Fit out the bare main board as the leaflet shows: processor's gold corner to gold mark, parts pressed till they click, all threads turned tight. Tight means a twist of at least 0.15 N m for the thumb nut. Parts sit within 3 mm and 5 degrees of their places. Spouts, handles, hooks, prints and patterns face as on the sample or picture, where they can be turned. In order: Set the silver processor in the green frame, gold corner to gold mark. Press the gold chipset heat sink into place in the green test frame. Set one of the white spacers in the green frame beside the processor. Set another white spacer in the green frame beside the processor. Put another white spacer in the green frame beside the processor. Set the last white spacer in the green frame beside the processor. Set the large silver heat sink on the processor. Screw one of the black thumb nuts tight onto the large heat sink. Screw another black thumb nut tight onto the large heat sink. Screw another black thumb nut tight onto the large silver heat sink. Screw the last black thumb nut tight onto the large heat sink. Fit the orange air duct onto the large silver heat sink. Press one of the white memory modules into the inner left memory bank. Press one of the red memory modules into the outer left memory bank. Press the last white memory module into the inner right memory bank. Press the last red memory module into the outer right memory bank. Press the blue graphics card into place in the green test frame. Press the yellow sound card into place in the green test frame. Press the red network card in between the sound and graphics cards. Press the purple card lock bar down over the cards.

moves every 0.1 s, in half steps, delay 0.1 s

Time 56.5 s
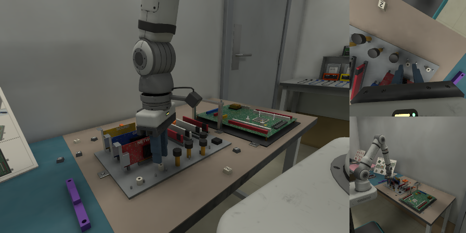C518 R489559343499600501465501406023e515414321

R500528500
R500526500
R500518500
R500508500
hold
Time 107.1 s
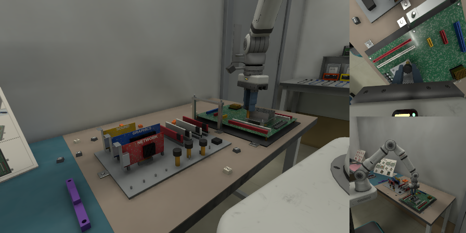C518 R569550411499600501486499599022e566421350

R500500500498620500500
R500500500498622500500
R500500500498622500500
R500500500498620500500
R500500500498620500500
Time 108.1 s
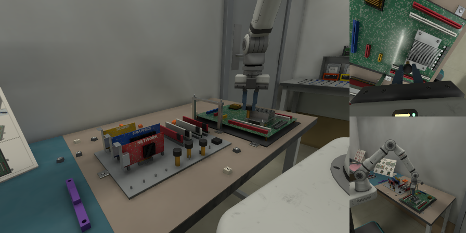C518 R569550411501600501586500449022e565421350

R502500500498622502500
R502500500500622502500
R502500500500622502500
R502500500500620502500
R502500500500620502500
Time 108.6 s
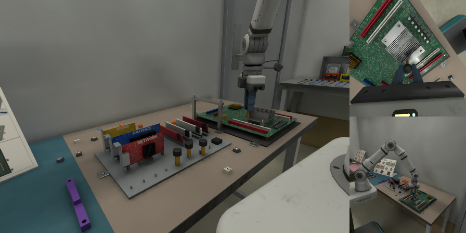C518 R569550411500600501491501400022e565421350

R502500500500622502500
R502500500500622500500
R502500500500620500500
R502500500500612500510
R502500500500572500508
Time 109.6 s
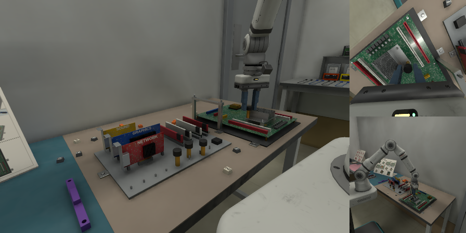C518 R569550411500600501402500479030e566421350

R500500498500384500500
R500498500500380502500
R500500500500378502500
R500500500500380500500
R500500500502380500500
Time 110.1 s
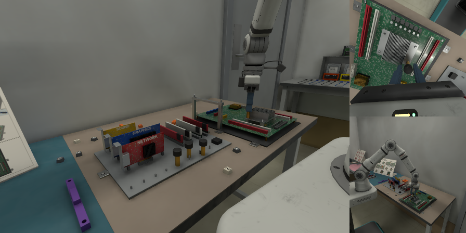C518 R569550411500600500473500404030e566421350

R500500500502380502500
R500500500500380500500
R500500500500378500500
R500498500500378500500
R502498500500380500500
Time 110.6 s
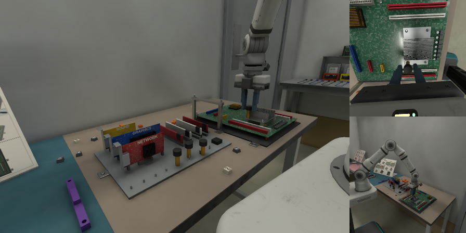C518 R569550411500600501567501426030e566421350

R500500500500380500500
R498500500500380500500
R500500500500378500500
R500500500500378502500
R500500500500380502500
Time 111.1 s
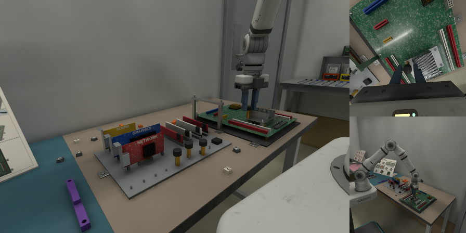C518 R569550411500600500592500539030e566421350

R500500500502380500500
R500498498502380500500
R500498498500380500500
R502500500500380500500
R500500500500378500500
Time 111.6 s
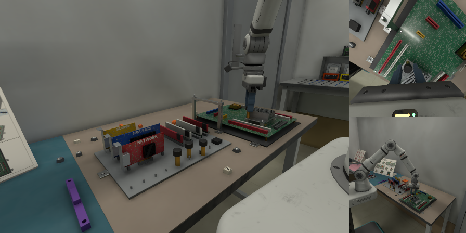C518 R569550411500600500516500599030e566421350

R500500500502378500500
R500500500502380500500
R500500500500380500500
R500498500500388500470
R500498500500430502500
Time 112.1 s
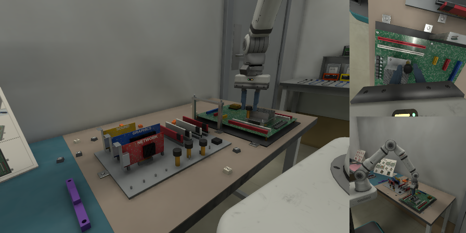C518 R569550411500600501412500548030e566421350

R500500500500474502500
hold
R500500500500500500500
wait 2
R500500500500550500500
R500500500500600500500
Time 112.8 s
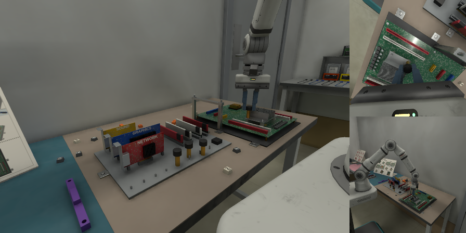C518 R569550411500600500404500528022e566421350

R500500500500620500500
R500500500500620500500
R500500500498620500500
R500500500498620500500
R500500500498622500500
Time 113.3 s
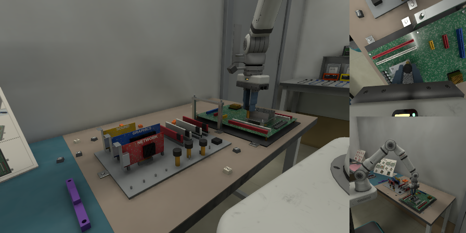C518 R569550411499600501464499593022e566421350

R500500500498622500500
R500500500498620500500
R500500500498620500500
R500500500498620500500
R500500500498622500500
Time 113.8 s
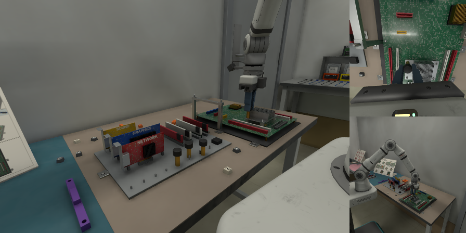C518 R569550411500600502577499564022e566421350

R500500500498622502500
R502500500498620502500
R502500500498620502500
R502500500498622502500
R502500500498622502500
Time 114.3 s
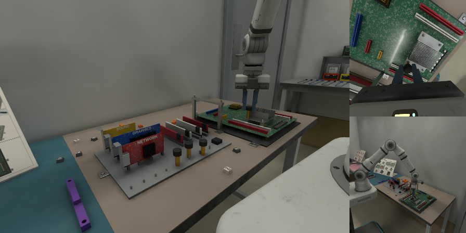C518 R569550411500600501595500469022e565421350

R502500500498620502500
R502500500500620502500
R502500500500622502500
R502500500500622502500
R502500500500620502500
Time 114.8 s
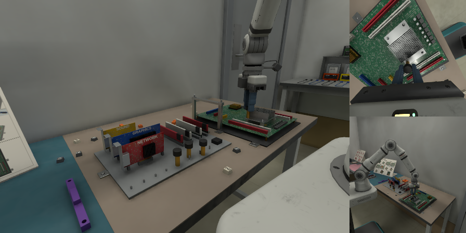C518 R569550411500600501502501400022e565421350

R502500500500620500500
R502500500500622500500
R502500500500622500500
R502500500500612500510
R502500500500570500508
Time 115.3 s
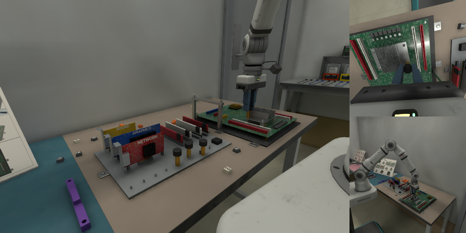C518 R569550411500600501411500455022e566421350

R500500500500526500500
hold
R500500500500492500500
R500500500500450500500
R500500500500406500500
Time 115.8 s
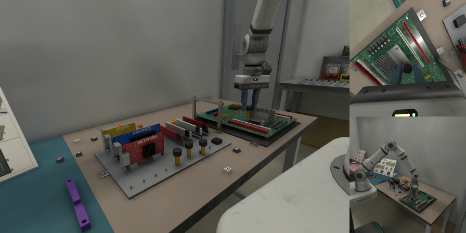C518 R569550411500600501401500483030e566421350

R500500498500384500500
R500500498500380502500
R500498500500378502500
R500498500500378500500
R500500500502380500500
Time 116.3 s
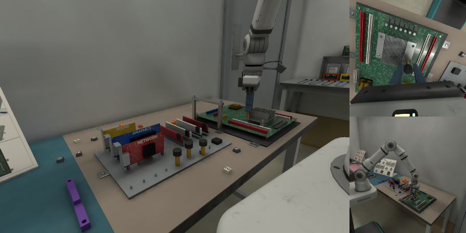C518 R569550411500600500462500408030e566422350

R500500500500380502500
R502500500500380500500
R500500500500378500500
R498500500500378500500
R500500500500380502500
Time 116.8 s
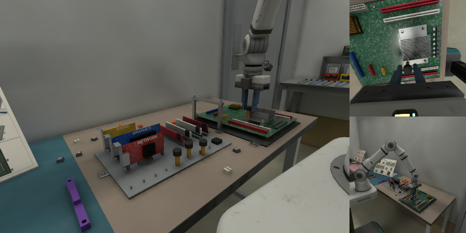C518 R569550411500600500567500426030e566422350

R500500500500380502500
R500498500502380500500
R500498500502380500500
R500500500500378500500
R502500500500378500500
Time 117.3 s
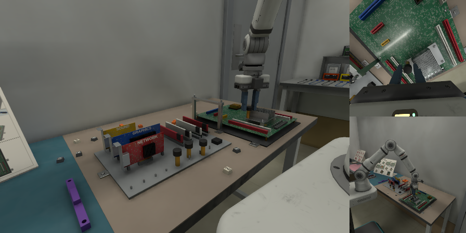C518 R569550411500600501596500528030e566421350

R500500500500380500500
R500500498500380500500
R500500500500380500500
R500500500502380502500
R500498500502380502500
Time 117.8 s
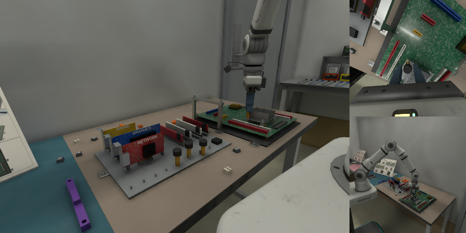C518 R569550411500600500516500599030e566422350

R500498498500378500500
R500500500500378500500
R500500500502380500500
R500500500502388500470
R500498500500428500500
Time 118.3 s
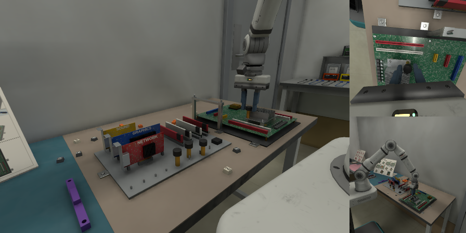C518 R569550411500600501418499557030e566421350

R500500500
hold
hold
hold
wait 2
R500500500500550500500
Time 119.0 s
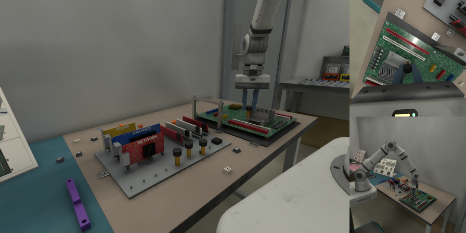C518 R569550411500600500404500528022e566421350

R500500500500600500500
R500500500500618500500
R500500500500620500500
R500500500500620500500
R500500500498620500500
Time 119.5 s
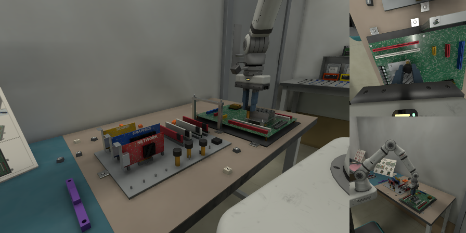C518 R569550411499600501454499589022e566421350

R500500500498620500500
R500500500498622500500
R500500500498622500500
R500500500498620500500
R500500500498620500500
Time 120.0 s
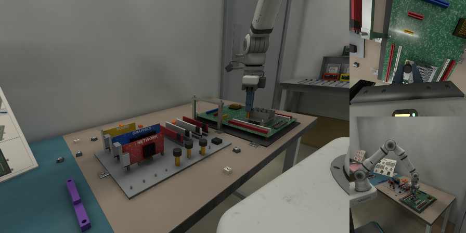C518 R569550411500600501551499586022e566421350

R500500500498622500500
R502500500498622500500
R502500500498620502500
R502500500498620502500
R502500500498620502500
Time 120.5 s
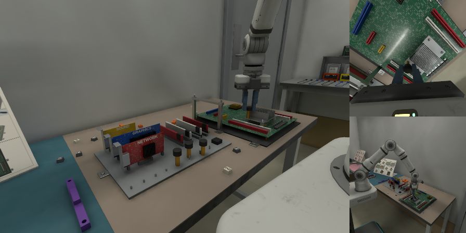C518 R569550411500600501598500480022e566421350

R502500500498622502500
R502500500498622502500
R502500500498620502500
R502500500500620502500
R502500500500622500500
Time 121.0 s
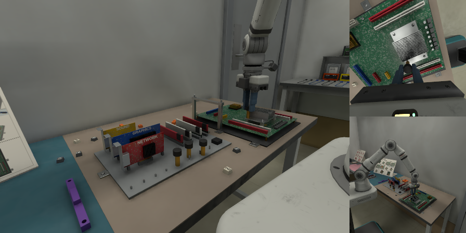C518 R569550411500600501535501406022e566421350

R502500500500618500500
R500500500500460500500
R500500500500412500500
hold
hold
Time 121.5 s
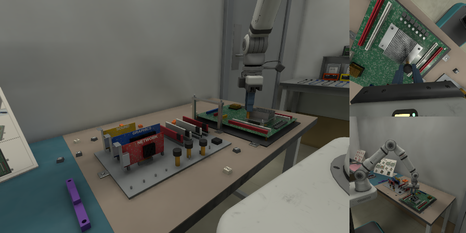C518 R569550411500600501492501400022e565421350

hold
R502500500500546500500
R502500500500588500500
R502500500500576500500
R502500500500542502500
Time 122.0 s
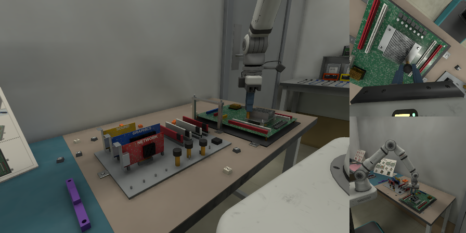C518 R569550411500600501477501403022e566421350

R502500500500520502500
hold
hold
R502500500498504500510
R502500500498502500506
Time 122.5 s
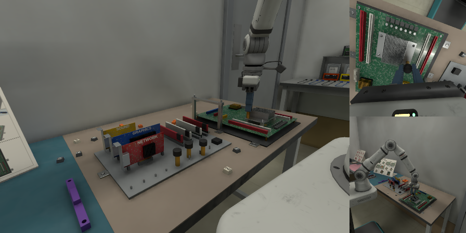C518 R569550411500600501452501412022e566421350

hold
R500500500500502500500
hold
hold
hold
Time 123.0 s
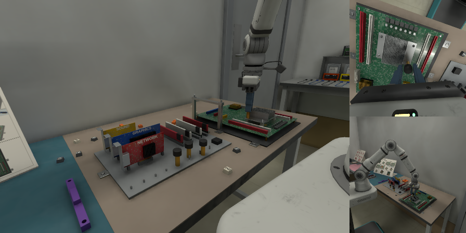C518 R569550411500600501451500413028e566422350

hold
R500488500
R500478498
R499468496500496500500
R491464491500488500500
R475474476500470500500
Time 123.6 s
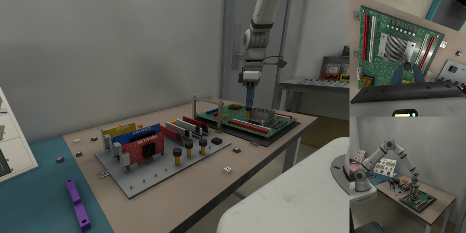C518 R569546411500600501452500412028e566419348

R459490458500448500504
R444500442500428500500
R431500430498412500500
R424498423498404500500
R424498423500404502500
